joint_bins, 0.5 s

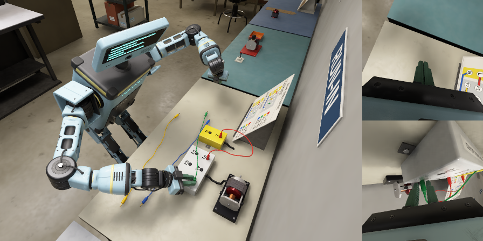R joints 116 58 -98 96 106 -20 -21, 653 -232 68, 61 61 -50, -71 71 1, 19. L joints 150 52 -118 104 83 -106 -40, 508 412 146, 1 55 -84, 99 8 7, 0. Torso joints 376. Base. Camera 819 -666 929, -32 61 -72, 87 49 2

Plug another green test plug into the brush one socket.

128 129 128 129 127 130 127 69 127 127 128 128 129 128 129 70 128 128 128 128
